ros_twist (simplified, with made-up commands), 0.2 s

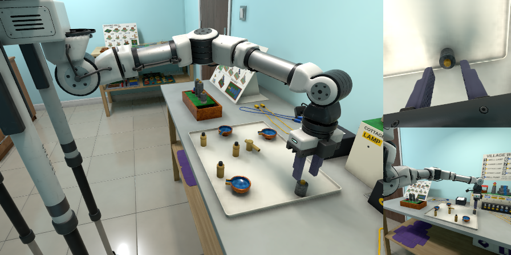R 729 -370 877, 0 0 -100, 100 -8 0, 39. Base. Camera 315 -689 1262, 29 83 -48, 93 -35 -4

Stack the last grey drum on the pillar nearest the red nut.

twist: {linear: {x: 0.005, y: -0.002, z: -0.081}, angular: {x: 0.00, y: 0.00, z: 0.00}}
gripper: {position: 0.039}
cmd_vel: {linear: {x: 0.000, y: 0.000}, angular: {z: 0.00}}
